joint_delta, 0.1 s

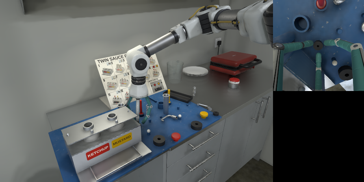R joints 62 88 -83 102 -96 66 51, 388 -470 37, 5 1 -100, -81 58 -3, 32, tips 0 -22 199, 20 11 199, -20 12 199. Torso joints 498. Base. Camera 381 203 525, 1 -90 -43, -100 2 -6

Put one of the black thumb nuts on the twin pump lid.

R492494495493496486500501t500500500i500500500m500500500 B500500500
